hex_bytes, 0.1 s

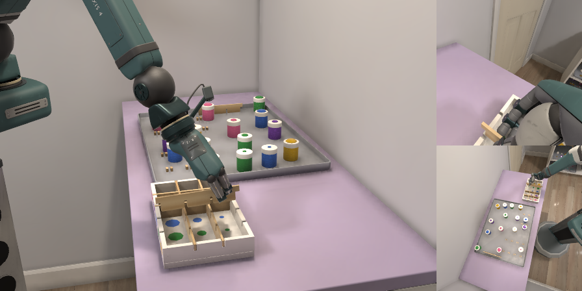R 2 418 815, 33 89 32, 36 19 -91, 1, tips 12 28 126, 20 45 119, 5 43 112. Base. Camera 504, -1 37 93, 100 2 0

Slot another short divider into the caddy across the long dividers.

7F78048128077EE80AFF4800800800800800800800800800800800800
